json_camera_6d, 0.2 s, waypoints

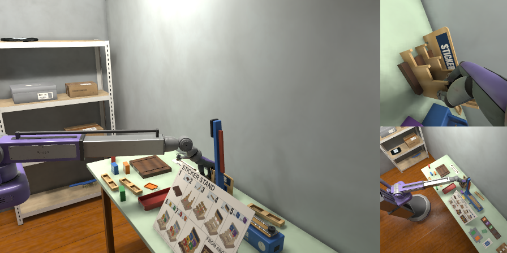R 94 270 1433, 22 96 -15, 77 -7 64, 1, tips 15 41 122, 21 58 122, 4 55 123, -13 52 120, -28 53 107. Base. Camera 797, 1 -95 -31
{"arm": {"position": [0.094, 0.270, 1.433], "rotation": [-0.604, 0.256, 0.755, 0.767, -0.072, 0.637], "gripper": 0.001, "thumb": [0.015, 0.041, 0.122], "index": [0.021, 0.058, 0.122], "middle": [0.004, 0.055, 0.123], "ring": [-0.013, 0.052, 0.120], "little": [-0.028, 0.053, 0.107]}, "base": [0.000, 0.000, 0.000]}

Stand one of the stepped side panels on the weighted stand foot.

{"arm": {"position": [0.094, 0.255, 1.429], "rotation": [-0.603, 0.256, 0.756, 0.768, -0.072, 0.637], "gripper": 0.000, "thumb": [0.017, 0.060, 0.113], "index": [0.021, 0.049, 0.119], "middle": [0.005, 0.047, 0.119], "ring": [-0.012, 0.049, 0.119], "little": [-0.028, 0.053, 0.107]}, "base": [0.000, 0.000, 0.000]}
